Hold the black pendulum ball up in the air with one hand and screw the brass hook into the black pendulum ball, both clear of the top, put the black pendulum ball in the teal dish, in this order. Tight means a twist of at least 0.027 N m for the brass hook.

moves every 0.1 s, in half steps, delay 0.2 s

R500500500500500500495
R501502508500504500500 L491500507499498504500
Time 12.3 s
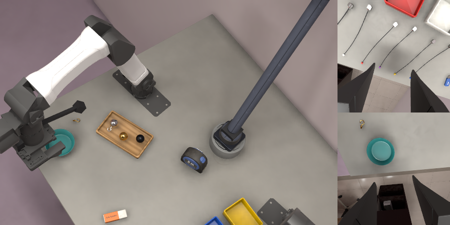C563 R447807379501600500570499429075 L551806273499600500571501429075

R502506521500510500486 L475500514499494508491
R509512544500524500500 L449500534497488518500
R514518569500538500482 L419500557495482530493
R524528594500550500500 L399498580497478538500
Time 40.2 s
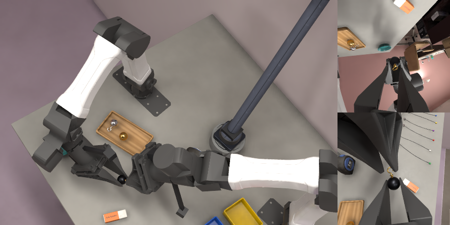C563 R495802351566566465457495410024 L498796351424557531444468423026

L500500500592430461500
L502500502592430461500
L500500500592430463500
L500502500590430463500
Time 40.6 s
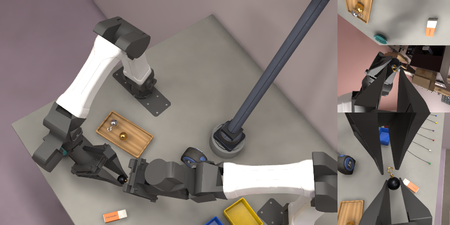C563 R495802351566566465457495410024 L498796351424558530485530406026

L500500500590430463494
L500498502591430465500
L498496502585434468497
L498496500556456479500
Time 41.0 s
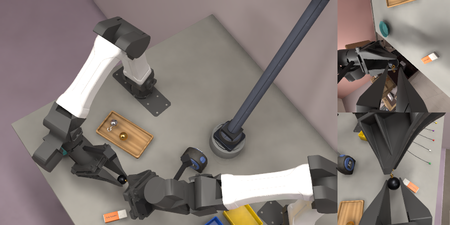C563 R495802351566566465457495410024 L498796351425559530536574444020

L498496500528480491500
hold
hold
L500496502502500502483
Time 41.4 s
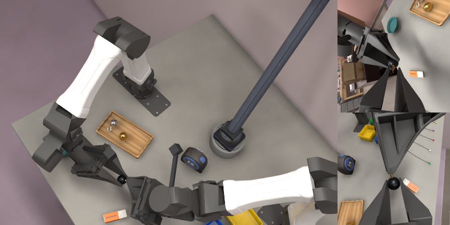C563 R495802351566566465457495410024 L498796351425559529559580490017

hold
hold
hold
L500498500495506503500
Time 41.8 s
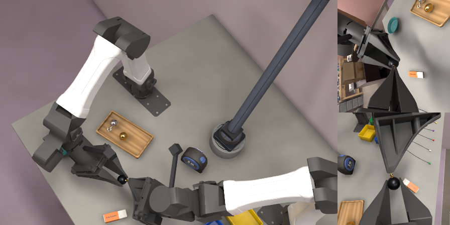C563 R495802351566566465457495410024 L498796351424559529559580490001

L500498500463530516500
L500498502428556530500
L500498500404574538500
L498498498397578541500
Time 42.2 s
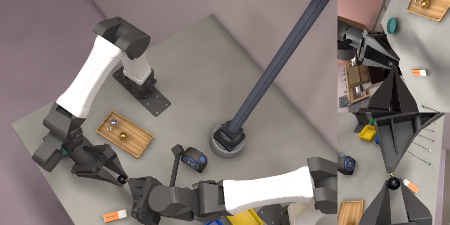C563 R495802351566566464456495410024 L498796351424558530552581473001

L498498500395580541500
L498500500397580541500
L498500500397580541500
L500500500397580541500
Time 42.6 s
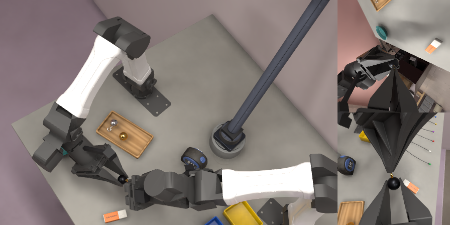C563 R496802351566566464456495410024 L498796351424558530502548412001

L500500500395580541500
L500500500395580541500
L500500500397580541500
L502502500395580541500
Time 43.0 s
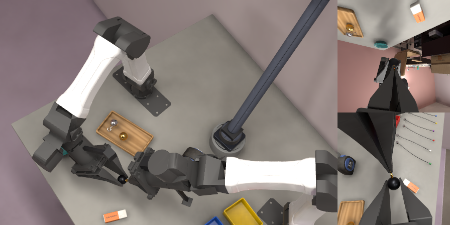C563 R495802351566566465456495410024 L498796351424558530450479416001

L502502502395580541500
L502502500402574538525
L502502500435552525500
hold
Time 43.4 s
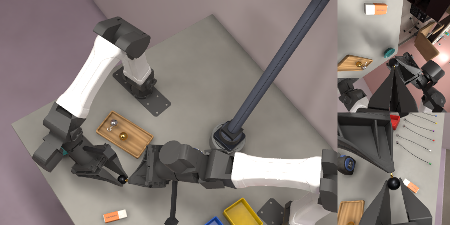C563 R495802351566566465456495410024 L498796351424558530436425482001

hold
L500498502504496501500
L500498502537472488500
L498496500572444472500
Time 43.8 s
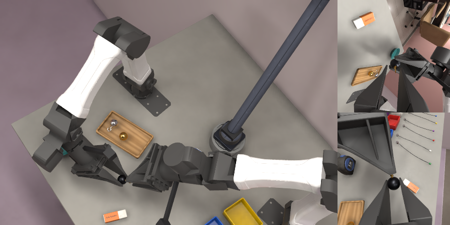C563 R495802351566566465456495410024 L498796351425559530441420508026

L498496502596428464500
L500500502603422459500
L502504500605420457500
L502502502605420457500
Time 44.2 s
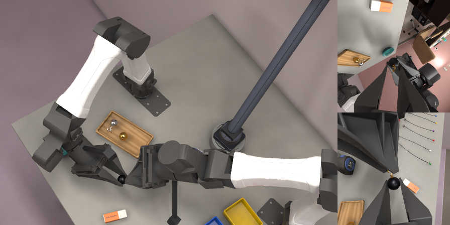C563 R495802351566566465456495410024 L498796351424558530436440452026

L502502500605420457500
L502500500605420457500
L502500502605420457500
L502500502605422457500
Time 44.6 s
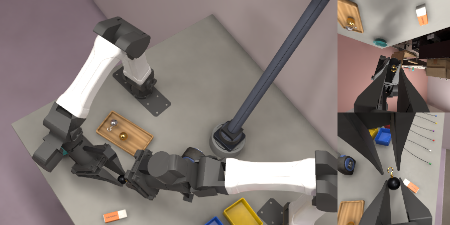C563 R495802351566566465456495410024 L498796351424558529468506405026

L500500502605422457500
L500502502605422457491
L500500500605420459500
L500498500598424462482
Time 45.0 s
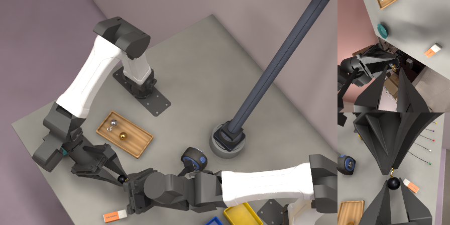C563 R495802351566566465456495410024 L498796351424558530524567430026

L498496500565450475500
L498498500530476489500
hold
L500498500497502504500
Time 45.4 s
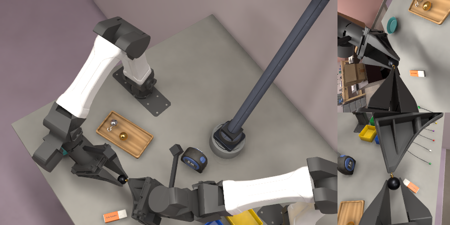C563 R495802351566566465456495410024 L498796351425559530558580488001

L500498500465528516500
L500498500428556530500
L498498500404574538500
L498500500397578541500
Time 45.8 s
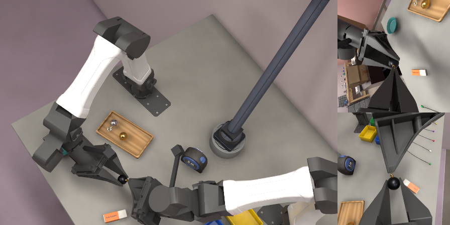C563 R496802351566566464456495410024 L498796351424558530552581473001

L498500500397580541500
L500500500395580541500
L500500500397580541500
L500502500397580541500
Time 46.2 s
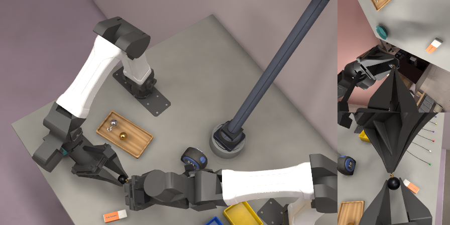C563 R496802351566566464456495410024 L498796351424558530502548412001

L500502500395580541500
L502502500395578541500
L502502500395578541500
L502502500396580539500
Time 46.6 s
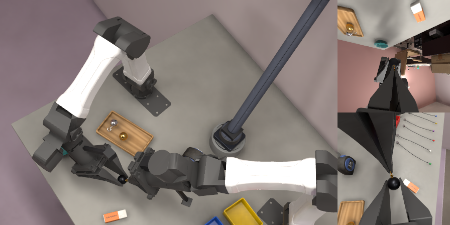C563 R496802351566566465456495410024 L498796351424558530450478416001

L502502500396580539500
L502504500402574538500
L502504500432550527500
L502504500468524511500
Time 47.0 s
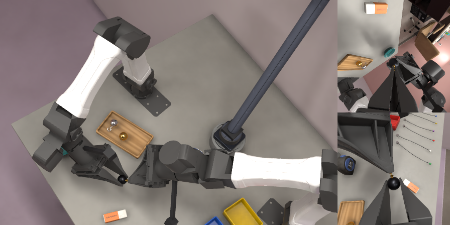C563 R496802351566566465456495410024 L498796351424558530436425482001

hold
hold
L502502498498500500525
hold
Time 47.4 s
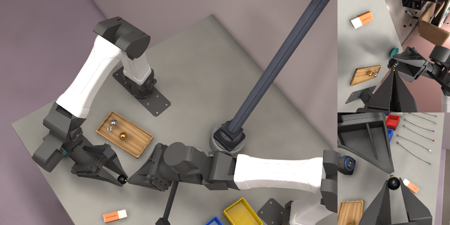C563 R495802351566566465456495410024 L498796351424558530442419509001

hold
hold
L500500500507496497500
L500500498537472484500
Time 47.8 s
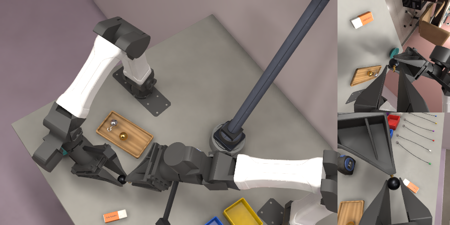C563 R495802351566566465456495410024 L498796351424558530442419509026

L500500500572444470500
L502502500596426462500
L502504500603420457500
L502504500605422457500
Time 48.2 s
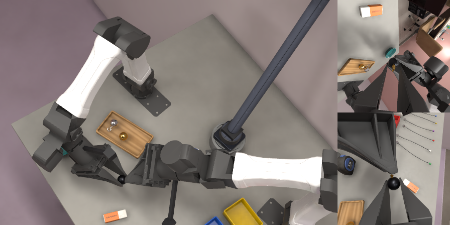C563 R495802351566566464456495410024 L498796351424558530435429472026

L502502502603422457500
L502500502605420457500
L502500500605420457500
L502502502605420457500
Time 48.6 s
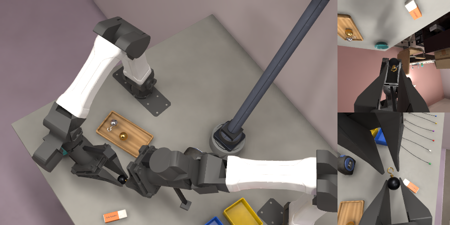C563 R495802351566566464456495410024 L498796351424558530456487411026

L502500502605422457500
L500500502605420459500
L500500502603422459491
L500500500603422459500
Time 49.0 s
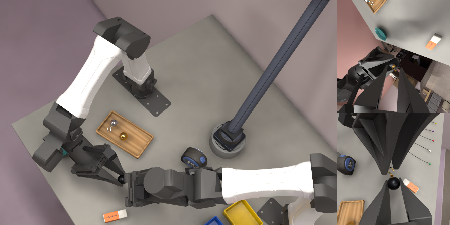C563 R495802351566566465456495410024 L498796351424558530510556418026

L500496500598426462475
L498496500567448475500
L500498500532476489500
hold
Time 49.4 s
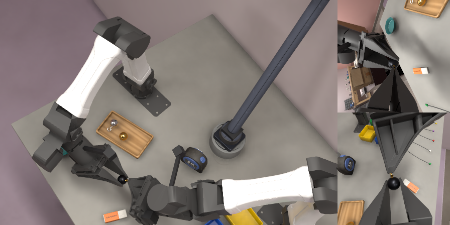C563 R495802351566566464456495410024 L498796351425559530556581481002

L500498502495504503500
L500498502463528514500
L498498500428556530500
L498500500404574538500
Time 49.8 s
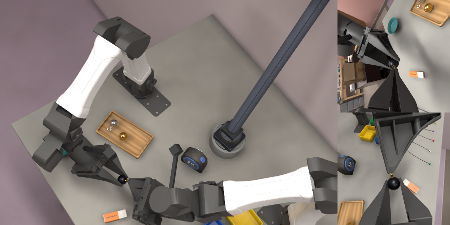C563 R496802351566566464456495410024 L498796351425558530557581486001

L498500500397578541500
L498500500395580541500
L498500500397580541500
L500500500397580541500
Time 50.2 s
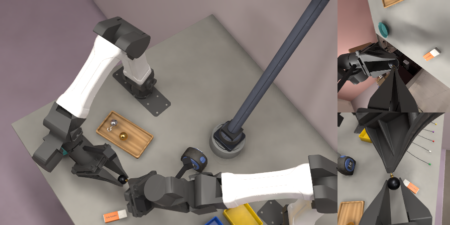C563 R496802351566566464456495410024 L498796351424558529517561423001

L500500500397580541500
L500500500395580541500
L500500500397580541500
L500502500395580541500
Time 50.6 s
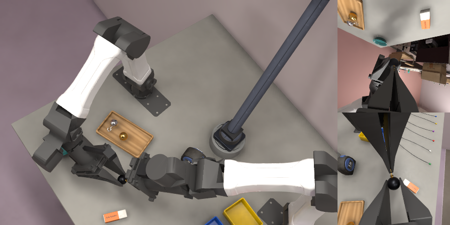C563 R495802351566566464456495410024 L498796351424558530461497408001

L502502500395580541500
L502502500395580541500
L502502502402576538525
L502502502435550525500
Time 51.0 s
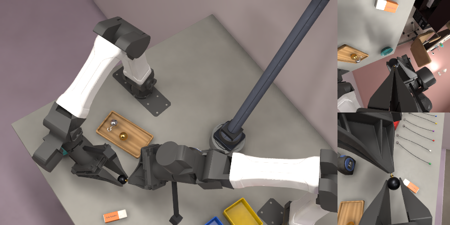C563 R495802351566566465456495410024 L498796351424558530435434462001

L502502500470524511500
L500498500491506505500
L500496500504496501500
L498496498537470486500
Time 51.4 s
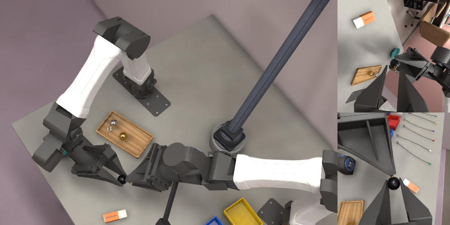C563 R495802351566566465456495410024 L498796351425559530441420508026

L498496500572444472500
L500498502596426464500
L502502500603422459500
L502502500603422457500
